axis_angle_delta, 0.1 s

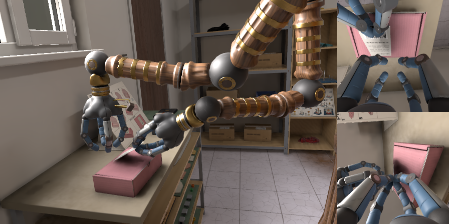R 629 0 117, 88 0 -47, -33 71 -63, 3, tips 0 -10 178, 12 1 178, 0 12 177, -12 0 178. L 739 35 132, 5 0 -100, -65 76 -3, 47, tips 0 34 179, 33 0 179, 0 -33 179, -33 0 179. Base. Camera 266 786 454, 29 -92 -25, -96 -28 -8

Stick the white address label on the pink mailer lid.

right position: -0.7 -0.1 -1.3; gripper: 0.0; thumb: 0.0 0.7 -0.4; index: -0.4 -0.1 -0.2; middle: 0.0 -0.6 -0.3; ring: 0.7 0.0 -0.4
left position: -0.8 -2.1 -1.4; rotation: -0.96 -0.28 -0.03 0.5; gripper: 4.8; thumb: 0.0 0.0 0.0; index: 0.0 0.0 0.0; middle: 0.0 -0.1 0.0; ring: 0.0 0.0 0.0
base: 0.0 0.0 0.0
